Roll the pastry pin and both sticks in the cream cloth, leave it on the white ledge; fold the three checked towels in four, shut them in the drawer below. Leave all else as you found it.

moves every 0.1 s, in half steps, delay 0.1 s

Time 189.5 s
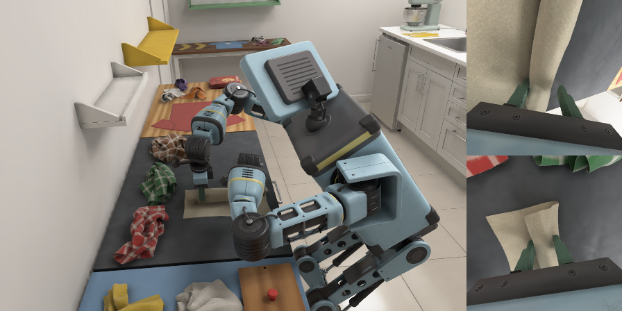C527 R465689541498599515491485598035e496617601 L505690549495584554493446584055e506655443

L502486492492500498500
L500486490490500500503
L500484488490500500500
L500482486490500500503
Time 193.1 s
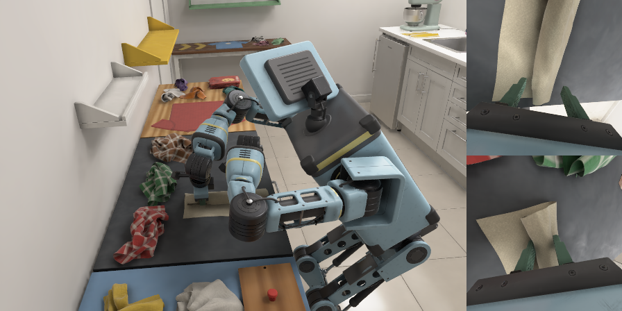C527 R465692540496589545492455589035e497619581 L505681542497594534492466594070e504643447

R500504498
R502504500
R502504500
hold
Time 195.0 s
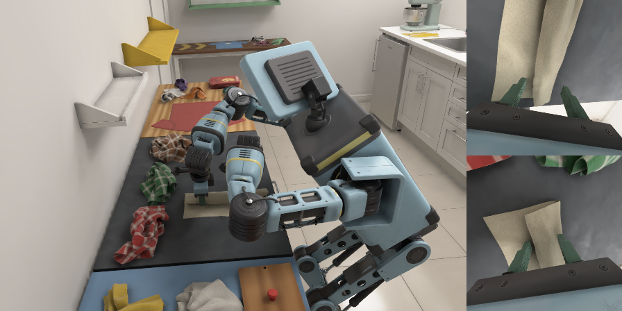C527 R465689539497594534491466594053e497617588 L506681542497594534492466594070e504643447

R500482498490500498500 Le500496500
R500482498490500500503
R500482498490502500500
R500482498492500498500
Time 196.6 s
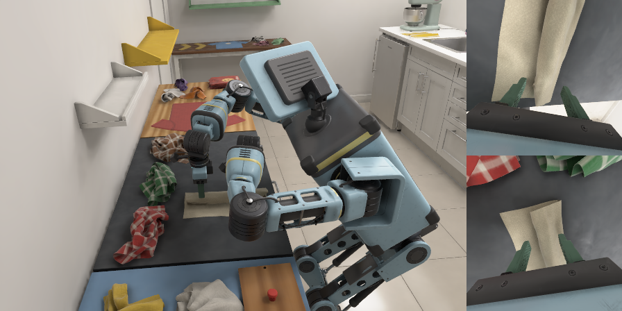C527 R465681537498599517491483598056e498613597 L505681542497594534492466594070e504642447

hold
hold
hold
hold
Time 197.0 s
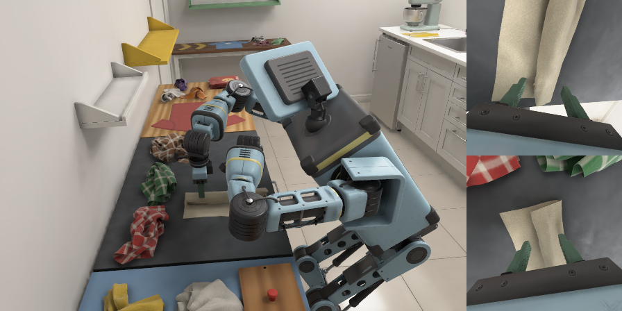C527 R465681537498598517491483598056e498613597 L505681542497594534492466594070e504642447

hold
hold
hold
hold
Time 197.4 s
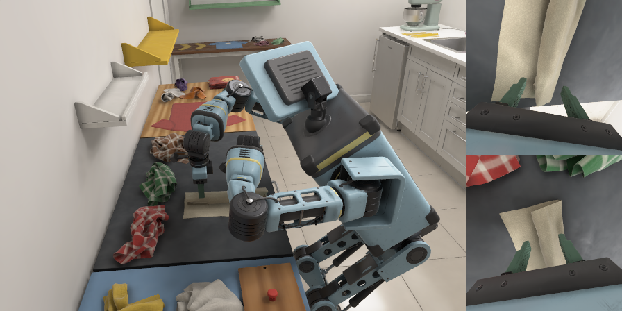C527 R465681537498598517491483598056e498613597 L505681542497594534492466594070e504642447

hold
hold
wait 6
R502494508496500498500 L496494496506488494500
R504490518492502498500 L494486494512478488496
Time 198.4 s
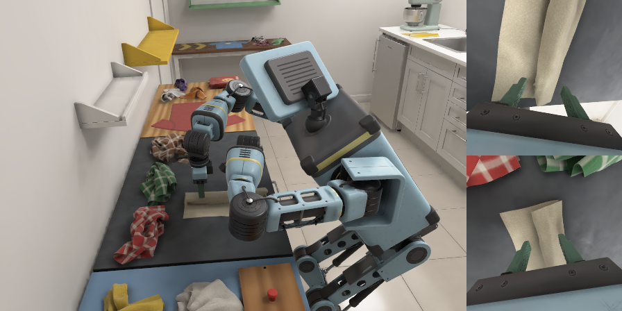C527 R466681538498599517491483598056e498613598 L505681542497594535491465593070e504643445

R503486526492502500500 L492482492514474486500
R505484532492500500500 L490480490514474486497
R505480536492500498500 L486478488514474486500
R507480540492502498500e513488552 L486476488514474486500
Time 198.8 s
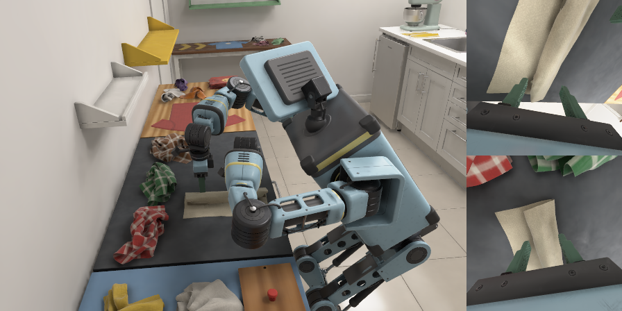C527 R467677544499599510492490599056e499612608 L503677540499590544468458585064e507645439

R507480544492502498500e517488556 L486478490512474486500
R507480544490500498500 L484480492512474488496e513498472
R509484544490500498500e513508560 L484484494514474488500
R509484542492502500500e509520558 L486488496514476486500
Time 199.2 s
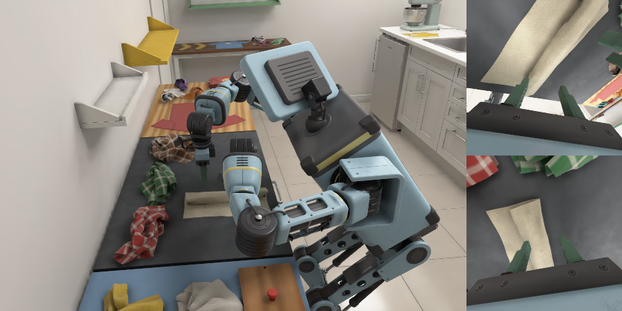C527 R468673553500600503493497600056e503611621 L500672538497585553448454572060e510645433

R507488542 L486494498514476484500
R507490542498500498500 L486498502514478482497
R509492540 L486500504516480480500
R511494540e515510538 L486500508516480480500
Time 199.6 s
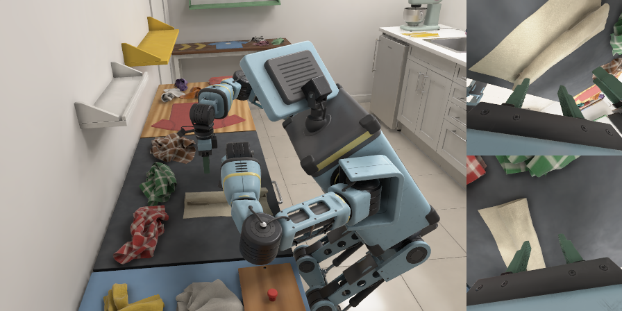C527 R470670563501600500493500600056e506613632 L497671538498579561431455556057e512649430

R511494540e515512538 L484502508514480480500
R511494540 L484502510514480480497
R513494542 L486502512516480480500
R513496542 L486506514516480480500
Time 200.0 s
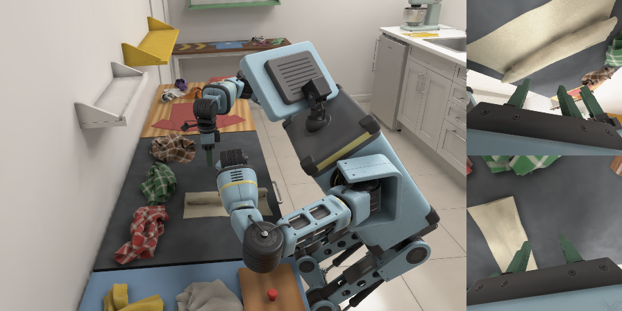C527 R473669573500600500493500600056e510615640 L493671540499570571415462537054e513654429

R513496544 L486506516516480480500
R513494546 L486506518516480482500
R513494548 L486508518514480482500
R515494548 L488510520514480480497
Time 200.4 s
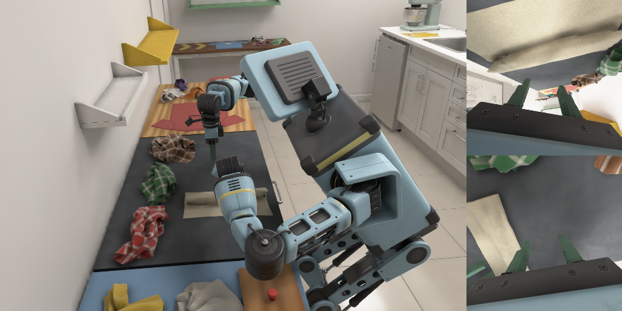C527 R476668582500600500493500600056e515617649 L490672544498562578407471521054e513660429

R515492552 L489510522516480480500
R517492556 L491514524516480480500
R518490566 L491526534516482480500
R520488577500500498500 L491540546518484480500e499540522
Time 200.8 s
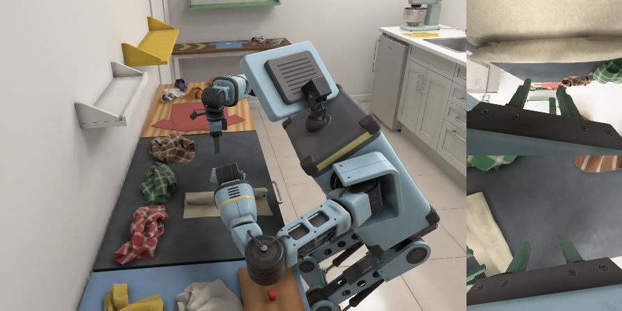C527 R479666594500600500493500600056e523620658 L488675549495553584401484503051e514666431

R520488577e545532547 L493550552520484481500
R518490568 L495552550518486480500
R511494540 L497536530512492488500
R498500492500500500500 L500502498500500500500
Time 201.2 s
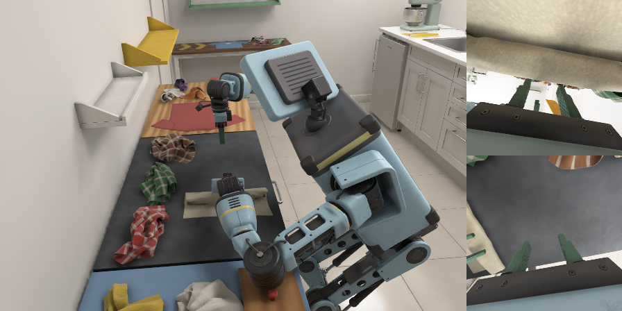C527 R483664610500600499493501600056e532626666 L487684558492544589400497493051e514673435

hold
L498502496
hold
hold
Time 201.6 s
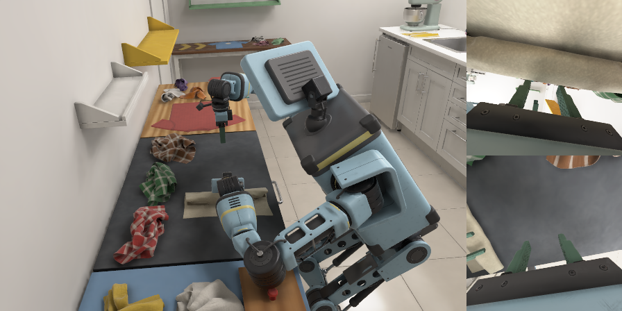C527 R483664608500600499493501600056e530625665 L486684558492545589400497493051e514673435

L498500498
Le498490498
Le496482496
Le494476494
hold
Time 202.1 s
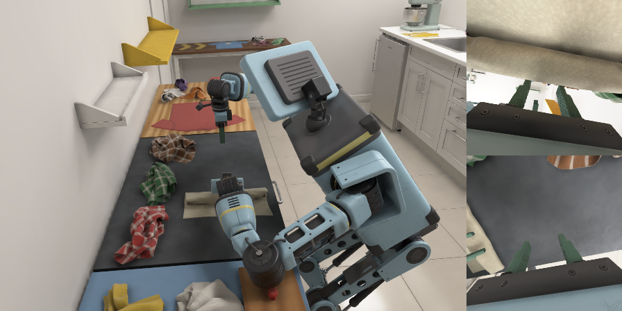C527 R483664607500600500493500600056e530625665 L486684558492544589400497493051e513670435

R500500500
L500500498
hold
hold
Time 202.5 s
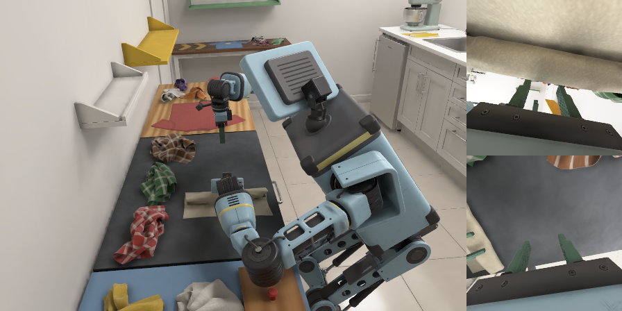C527 R483664607500600500493500600056e530625665 L486684558492544589400497493051e513670434

L500502502
L500504502
L500506502
L500506502
L500506502502500498500
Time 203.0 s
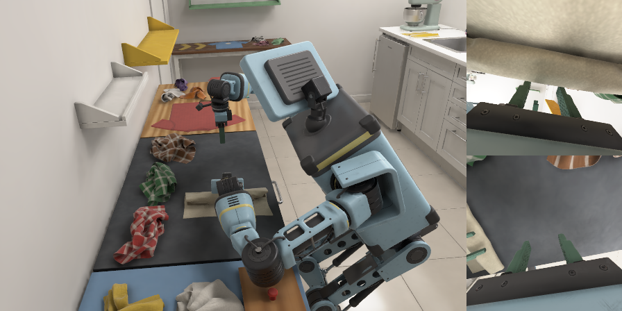C527 R483664607500600500493500600056e530625665 L486685558492544589400497493051e513670435

L500506502
L500506502
L502506502
L502506502500498500500
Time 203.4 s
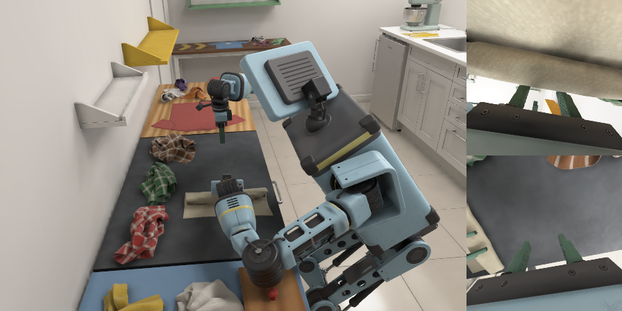C527 R483664607500600500493500600056e530625665 L486686558493544590400498493051e513671435

L500506502
L500506502
L500508500502500498500
L502508500
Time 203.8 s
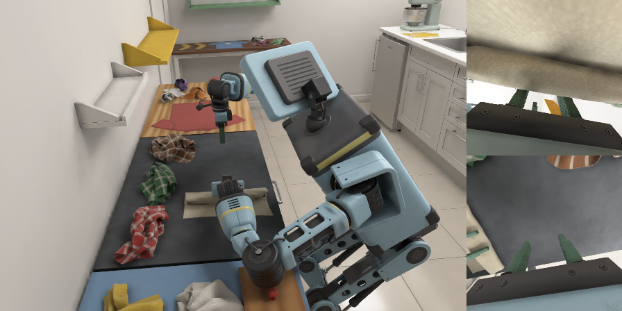C527 R483664607500600500493500600056e530625665 L486688559492543590400499492051e513673435

L500506502
L500504502
L500506502
L502506502
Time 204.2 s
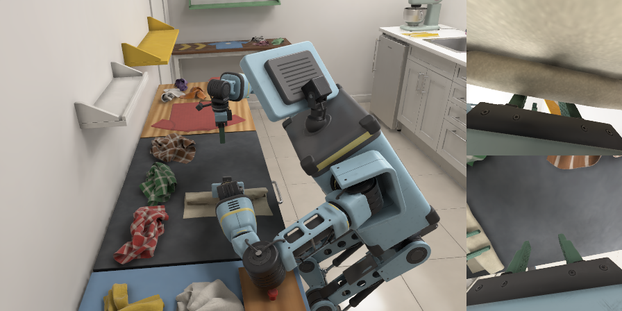C527 R483664607500600500493500600056e530625665 L486689559492543590400499492051e514673435

L502506502500500498497
L500500500500500500496
hold
hold
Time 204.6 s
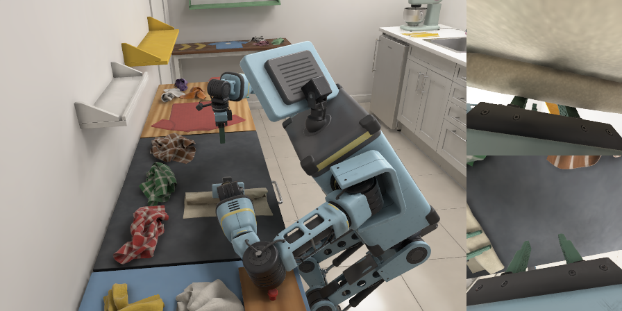C527 R483664607500600500493500600056e530625665 L486689559492543590400499492047e514674436

hold
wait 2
L500500500500500500503
Le492472494
Le484442492
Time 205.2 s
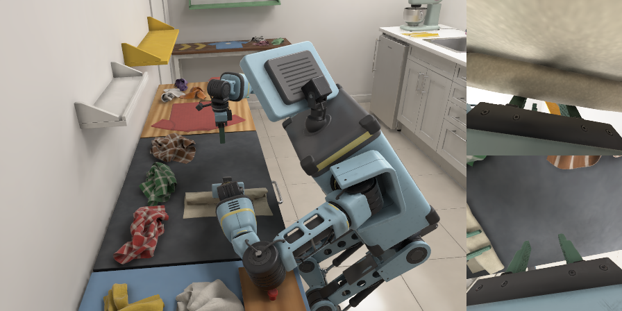C527 R483664607500600500493500600056e530625665 L486689559492543590400499492050e513671435

L500498500e482428494
L500498500502500498500e484426498
Le486426502
Le488426506
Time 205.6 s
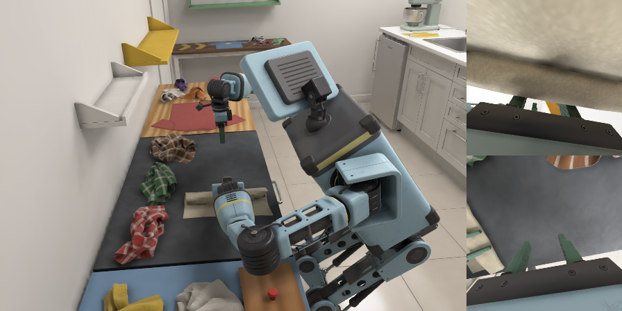C527 R483664607500600500493500600056e530625665 L486689559492542590400500492050e509655435

L502498500e490430512
Le492438516
Le494450516
Le496462514
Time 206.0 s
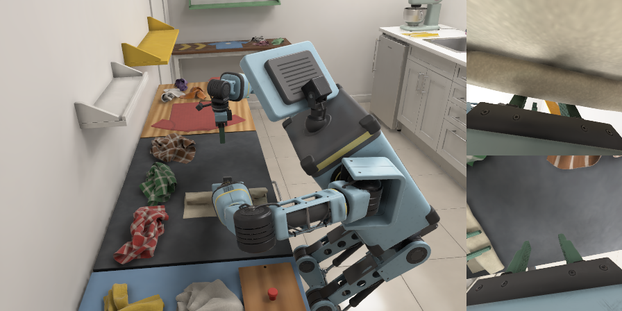C527 R483664607500600500493500600056e530625665 L486689559492542590400500491050e508642437

L500500500e498474510
Le498482510
hold
hold
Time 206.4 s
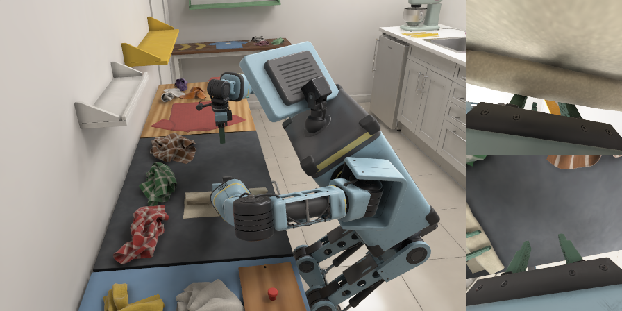C527 R483664607500600500493500600056e530626665 L486689559492543590400500492050e507637439

Le500488504
hold
hold
hold
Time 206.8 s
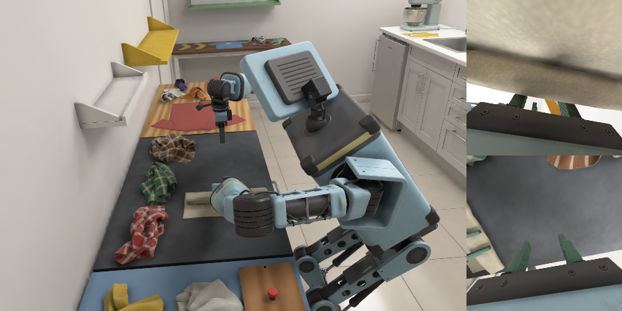C527 R483664607500600500493500600056e530625665 L486689559492543590400500492050e507636440

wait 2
L500502500
hold
L500504500
L500504500
